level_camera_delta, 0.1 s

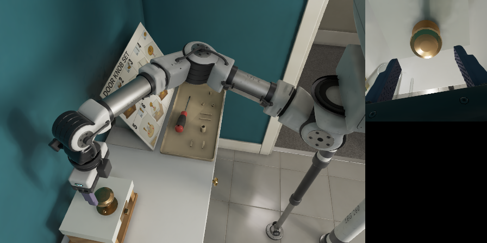R -221 690 371, 0 100 -1, 19 1 98, 75. Base. Camera 926, -1 76 65, 100 1 0

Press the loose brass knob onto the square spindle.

R509460497500500500500 B500500500
